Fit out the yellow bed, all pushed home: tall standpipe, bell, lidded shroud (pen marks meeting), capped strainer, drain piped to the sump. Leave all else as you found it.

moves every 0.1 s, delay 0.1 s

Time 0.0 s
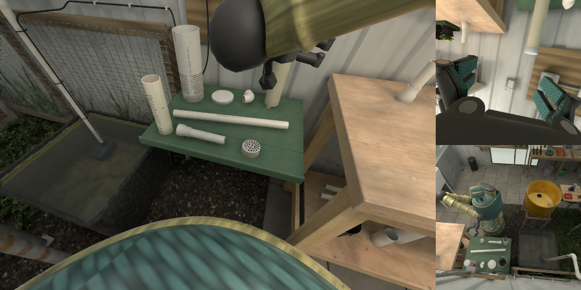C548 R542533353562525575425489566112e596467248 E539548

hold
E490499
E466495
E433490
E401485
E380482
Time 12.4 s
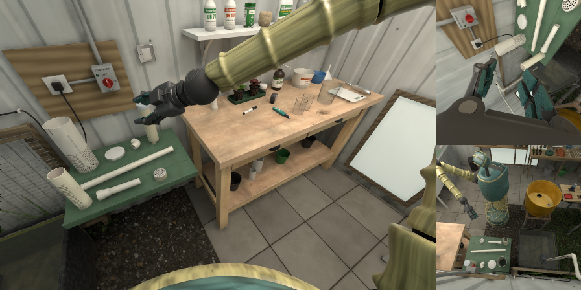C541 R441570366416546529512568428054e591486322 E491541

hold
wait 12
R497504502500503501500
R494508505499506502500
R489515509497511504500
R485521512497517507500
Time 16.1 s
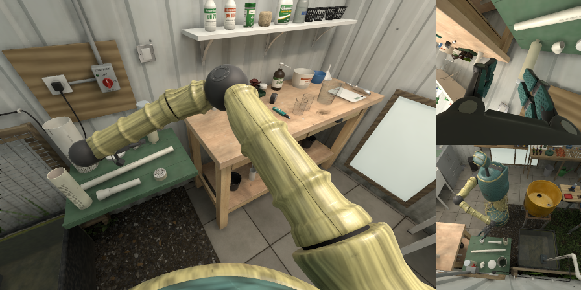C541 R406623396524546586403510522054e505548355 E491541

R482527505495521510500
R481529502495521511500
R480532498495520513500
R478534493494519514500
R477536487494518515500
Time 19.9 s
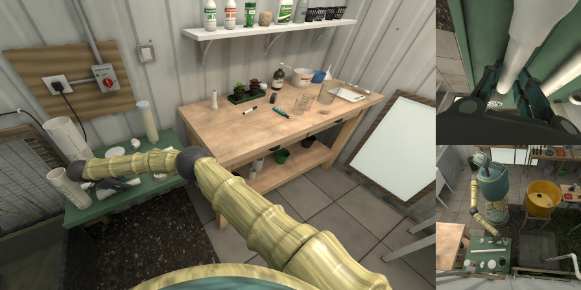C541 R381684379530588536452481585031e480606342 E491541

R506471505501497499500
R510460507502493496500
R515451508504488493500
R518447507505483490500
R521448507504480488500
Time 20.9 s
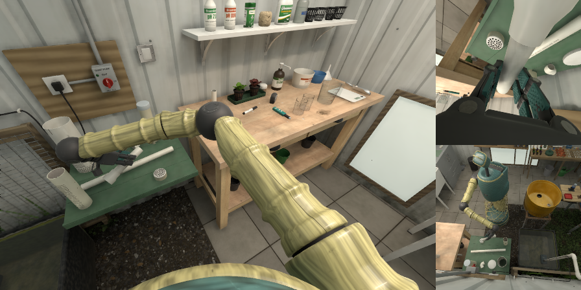C541 R396642385529576558415492552031e498571356 E491541

R525468505497481483500
R525471505496482483500
R525475504495483483500
R525477504495483482500
R524478503495483482500
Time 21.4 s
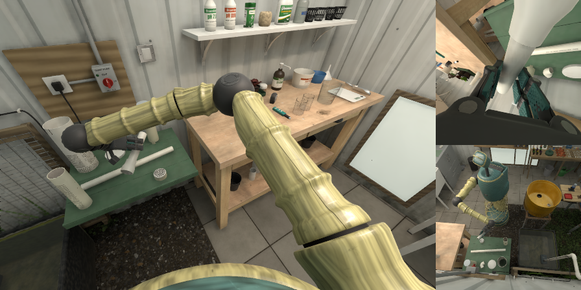C541 R409624388528569567404521517031e511552359 E491541

R524479503494484482500
R524481503494484482500
R524482503494484482500
R524481503494484482500
R524480502494484482500
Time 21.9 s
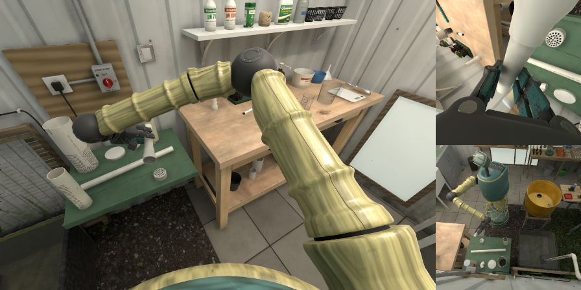C541 R424612390529566569419555481031e522538358 E491541

R525480503494484482500
R525480503494484482500
R524481503495484483500
R522482502495486485500
R517486502496490488500
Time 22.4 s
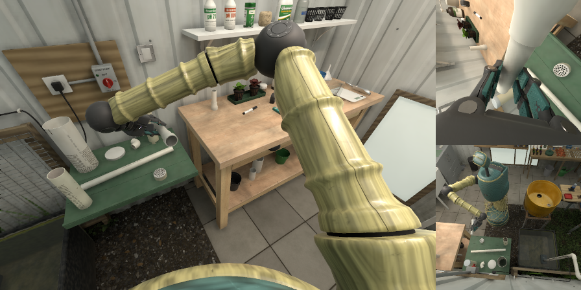C541 R438602391528564572452574453031e534525356 E491541

R510491501498494493500
R504497500499497497500
hold
hold
hold
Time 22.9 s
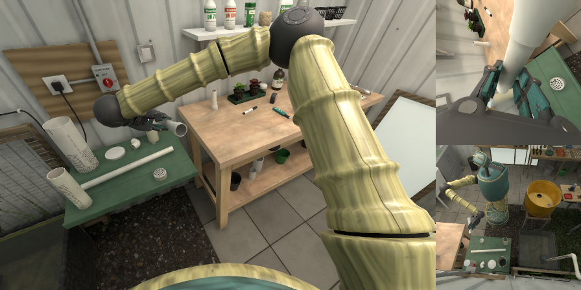C541 R443598392528563572467577445031e540520354 E491541

B501500505
B504500519
R498500500 B507500535
B508500543
B507500538
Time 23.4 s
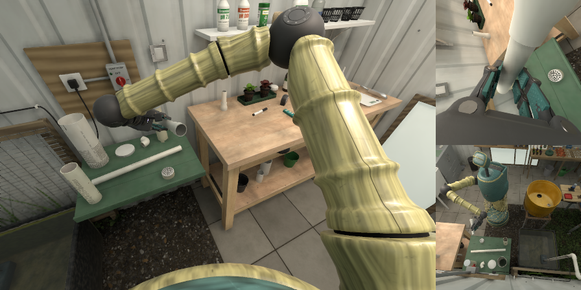C541 R442598392528563572466577445031e542520353 E491541

R500498498500500499500 B504500521
R502498498 B501500506
R503499500 B500500501
B500500503
B501500505
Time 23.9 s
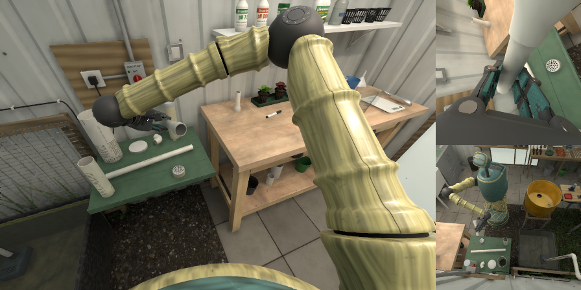C541 R443597392528563572467577446031e539520354 E491541

B501500506
B502500507
R501499499 B502500509
B502500511
B502500512
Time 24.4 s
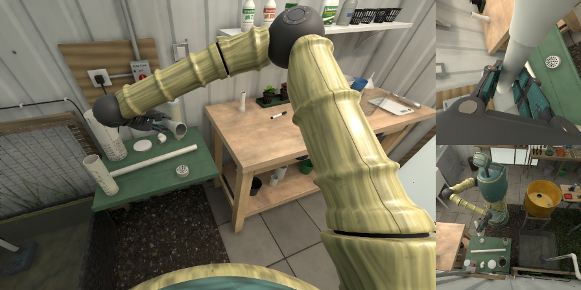C541 R443598392528563572467577445031e540520354 E491541

B502500512
B502500513
B503500515
B503500516
B503500516
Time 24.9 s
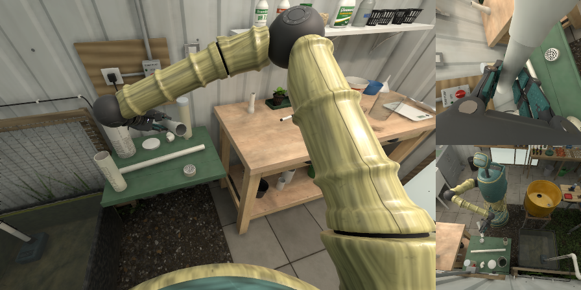C541 R443598392528563572467577445031e540520354 E491541

B503500516
B503500517
B504500518
B504500517
B503500517
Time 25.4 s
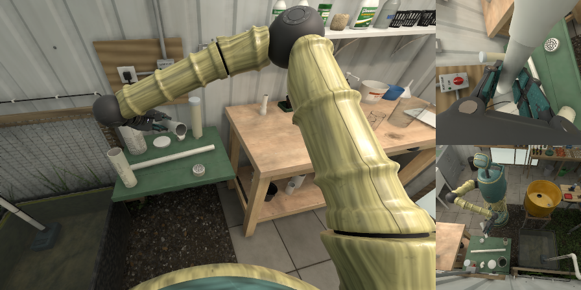C541 R443598392528563572467577445031e539520354 E491541

B503500518
B503500517
B503500517
B503500516
B503500516
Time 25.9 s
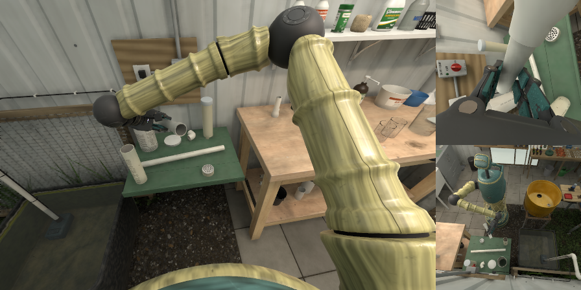C541 R443598392528563572467577445031e540520353 E491541

B503500515
B503500514
B503500513
B502500512
B502500511
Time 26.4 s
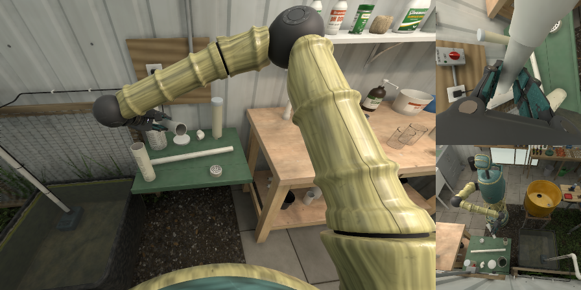C541 R443598392528563572467577445031e540520354 E491541

B502500509
B502500508
B501500507
B501500506
B501500504
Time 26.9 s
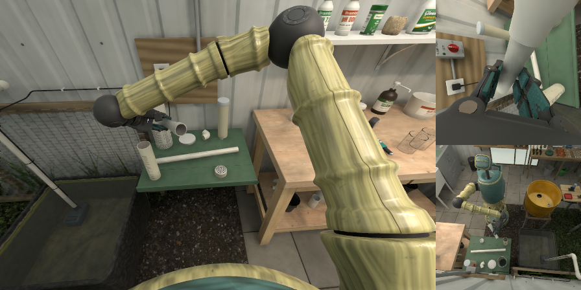C541 R443598392528563572467577445031e539520354 E491541

hold
hold
hold
hold
hold
hold
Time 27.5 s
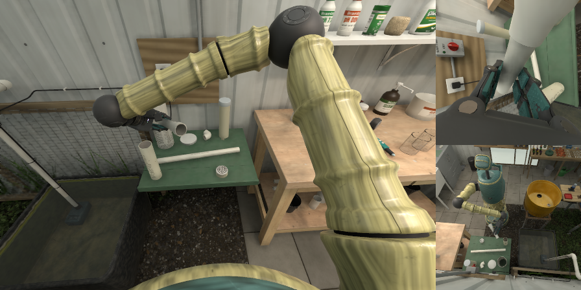C541 R443598392528563572467577445031e540520354 E491541

hold
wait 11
B501500501
B506500510
B516500526
R497501501 B526501542
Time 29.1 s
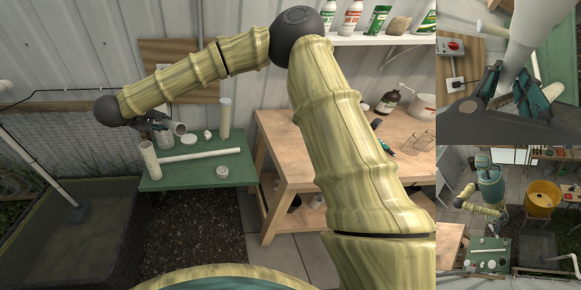C541 R443597392528563572467577446031e539520355 E491541

B533502556
B538502562
R498499499 B541502564
B540502564
B537502560
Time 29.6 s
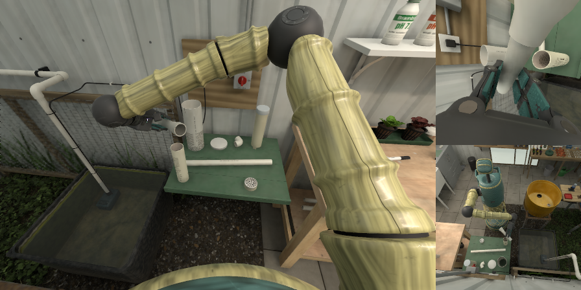C541 R442597392528563572467577445031e539520354 E491541

B532502552
B522501533
R503498497 B510501515
B503500506
R504497498 B501500508
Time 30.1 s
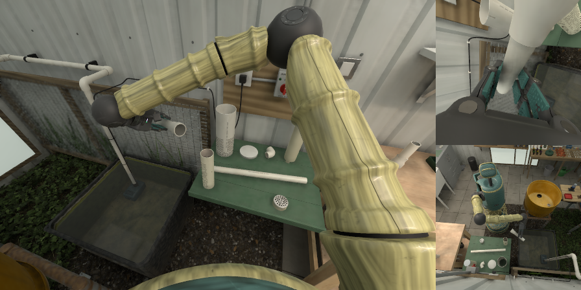C542 R443598391529563572467577445031e539520353 E491541

B501501516
R498502502 B502501525
R498500499 B503501533
B504501541
B505501547
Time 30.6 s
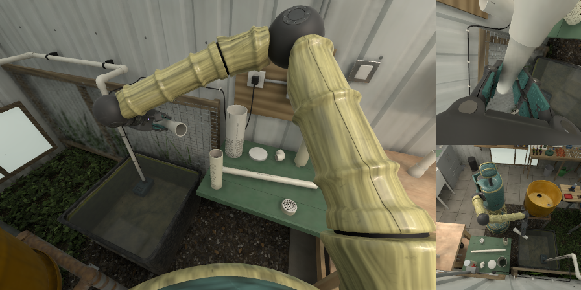C541 R443598392528563572467577445031e537520355 E491541

R498500500 B506501554
B507501560
B508501565
B508501569
R499500500 B509501574
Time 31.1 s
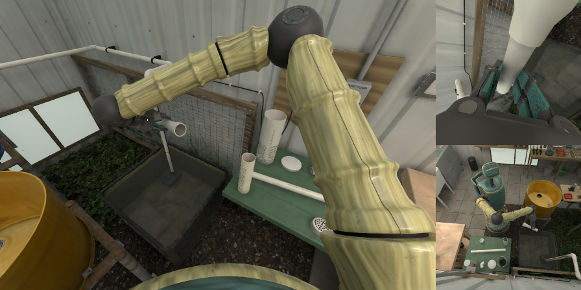C541 R442598392528563572467577445031e539520354 E491541

B509501577
B509501579
B509501581
B510501582
B510501581
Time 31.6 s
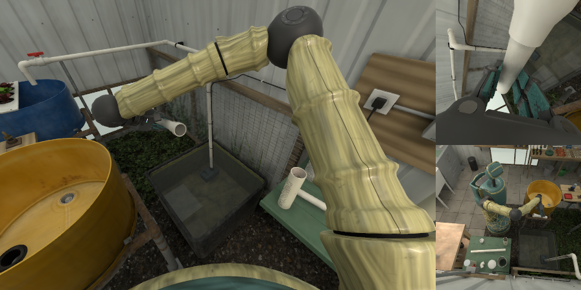C541 R442598392528563572467577445031e539520354 E491541

R499500499500499500500 B509501581
B508501579
B508501576
B509501574
B508501570
